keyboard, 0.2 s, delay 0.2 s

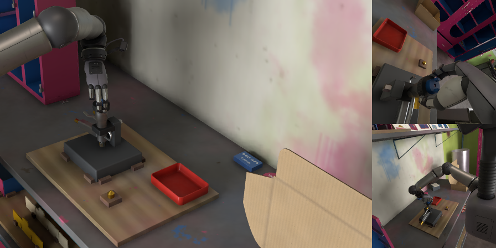R -189 813 1438, 0 100 -1, 18 0 -98, 37, tips 12 15 104, 20 65 106, 5 65 105, -9 36 47. Base. Camera 1003, 2 51 86, 100 -4 0

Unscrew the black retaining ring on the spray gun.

> r2 q8 x15 thumb 0 -1 0
